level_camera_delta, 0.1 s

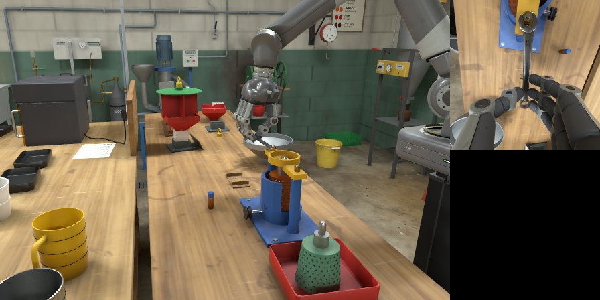R 96 291 1090, -12 99 -5, -94 -12 -31, 7, tips 0 -15 174, 30 16 178, 0 15 178, -30 19 178. Camera 486, 0 30 95, 100 0 0

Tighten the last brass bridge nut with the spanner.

R521499505500518499493t500517492i500490496m500490496r500489496
